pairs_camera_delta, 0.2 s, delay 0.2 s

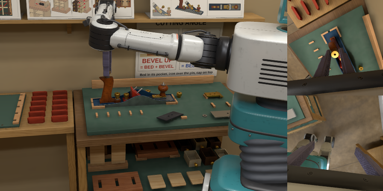R 667 -97 1173, -4 91 42, 96 15 -23, 128. L -148 -97 1422, -4 91 42, 11 -42 90, 27. Base. Camera 682, 4 -91 -42

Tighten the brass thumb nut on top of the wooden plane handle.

L: position x=+1 y=+0 z=+0 rotation rx=-2.3 ry=+49.4 rz=+23.0 grip=-10 | base forward=+0 left=+0 turn_left=+0.0
